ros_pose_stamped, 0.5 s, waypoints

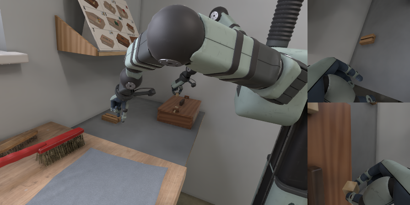R 448 -397 953, -4 -53 -85, 92 32 -24, 6, tips 12 27 103, 13 53 105, 6 37 53, -8 36 47. L 526 166 971, 1 -1 -100, -82 58 -1, 20, tips 13 -17 104, 13 -62 105, 5 -36 62, -8 -34 56. Base. Camera 192 710 1259, 33 -89 -32, -92 -38 10
right_pose: {position: {x: 0.4484, y: -0.3972, z: 0.9535}, orientation: {x: 0.532, y: 0.801, z: -0.240, w: 0.137}}
right_gripper: {position: 0.0058}
right_thumb: {thumb_x: 0.0121, thumb_y: 0.0266, thumb_z: 0.1034}
right_index: {index_x: 0.0133, index_y: 0.0526, index_z: 0.1052}
right_middle: {middle_x: 0.0058, middle_y: 0.0375, middle_z: 0.0526}
right_ring: {ring_x: -0.0084, ring_y: 0.0359, ring_z: 0.0469}
left_pose: {position: {x: 0.5257, y: 0.1661, z: 0.9715}, orientation: {x: -0.459, y: 0.888, z: -0.004, w: 0.002}}
left_gripper: {position: 0.0199}
left_thumb: {thumb_x: 0.0127, thumb_y: -0.0168, thumb_z: 0.1045}
left_index: {index_x: 0.0126, index_y: -0.0623, index_z: 0.1053}
left_middle: {middle_x: 0.0054, middle_y: -0.0363, middle_z: 0.0623}
left_ring: {ring_x: -0.0083, ring_y: -0.0339, ring_z: 0.0557}
base: {forward: 0.0000, left: 0.0000, turn_left: 0.000}

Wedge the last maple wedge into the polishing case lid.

right_pose: {position: {x: 0.4049, y: -0.4901, z: 0.9342}, orientation: {x: 0.700, y: 0.658, z: -0.267, w: 0.082}}
right_gripper: {position: 0.0000}
right_thumb: {thumb_x: 0.0164, thumb_y: 0.0555, thumb_z: 0.0895}
right_index: {index_x: 0.0198, index_y: 0.0206, index_z: 0.0873}
right_middle: {middle_x: 0.0058, middle_y: 0.0375, middle_z: 0.0525}
right_ring: {ring_x: -0.0084, ring_y: 0.0355, ring_z: 0.0472}
left_pose: {position: {x: 0.5258, y: 0.1658, z: 0.9714}, orientation: {x: -0.459, y: 0.888, z: -0.004, w: 0.001}}
left_gripper: {position: 0.0198}
left_thumb: {thumb_x: 0.0127, thumb_y: -0.0165, thumb_z: 0.1046}
left_index: {index_x: 0.0121, index_y: -0.0629, index_z: 0.1053}
left_middle: {middle_x: 0.0054, middle_y: -0.0366, middle_z: 0.0617}
left_ring: {ring_x: -0.0083, ring_y: -0.0339, ring_z: 0.0558}
base: {forward: -0.0002, left: 0.0001, turn_left: 0.000}
